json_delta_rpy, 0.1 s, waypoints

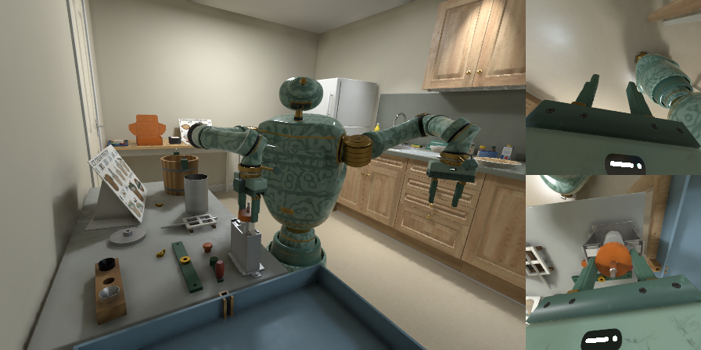R 504 21 927, 1 -1 -100, 40 92 -1, 57. L 166 525 984, 0 1 -100, 9 -100 -1, 50. Base. Camera 1072 386 1232, -84 -47 -26, -50 86 5

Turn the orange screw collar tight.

{"right": {"position": {"x": 0.5, "y": 0.2, "z": -0.4}, "rotation": {"roll": 0.6, "pitch": 0.1, "yaw": -39.6}, "grip": 0.46}, "left": {"position": {"x": 0.2, "y": -0.4, "z": -0.8}, "rotation": {"roll": 0.0, "pitch": -0.1, "yaw": -0.4}}, "base": {"forward": 0.2, "left": 0.0, "turn_left": 0.0}}
